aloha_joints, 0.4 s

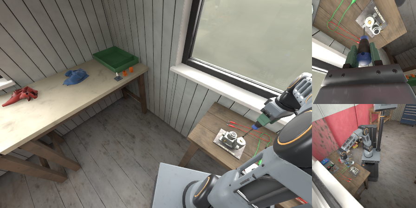R joints 35 6 104 0 69 -60, 389 -228 1048, 0 -1 -100, -43 90 -1, 31. Torso joints 451. Base. Head 12 49. Camera 16 183 1476, 64 14 -75, 21 -98 0
[0.605, 0.111, 1.823, -0.002, 1.201, -1.055, 0.33, 0.451, 0.000, 0.000, 0.000, 0.209, 0.855]

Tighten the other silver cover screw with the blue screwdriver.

[0.610, 0.121, 1.810, 0.003, 1.207, -2.025, 0.23, 0.451, 0.000, 0.000, 0.000, 0.208, 0.855]
